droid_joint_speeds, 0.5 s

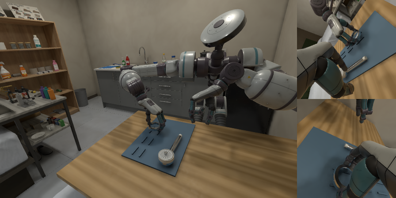R joints 64 87 -32 129 104 -56 -34, 531 -315 50, 1 0 -100, 38 93 0, 68, tips 22 9 153, 33 99 155, 9 97 155. L joints 104 34 -63 136 57 -77 0, 568 -70 142, 47 1 -88, -8 100 -3, 25, tips 21 -27 153, 22 -89 155, 8 -54 93. Torso joints 286. Camera 1176 -66 485, -86 -37 -36, -37 93 -7

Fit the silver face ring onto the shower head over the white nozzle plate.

[0.51, -0.69, -0.10, -0.42, 0.13, -0.93, -0.61, 0.55, 0.000, 0.000, 0.000, 0.000, 0.000, 0.000, -0.001, -0.002, 0.000, 0.00, 0.00, 0.00, 0.00, 0.00, 0.00, 0.00, 0.79, 0.000, 0.000, 0.000, 0.000, 0.000, 0.000, 0.000, 0.000, 0.000, 0.001]
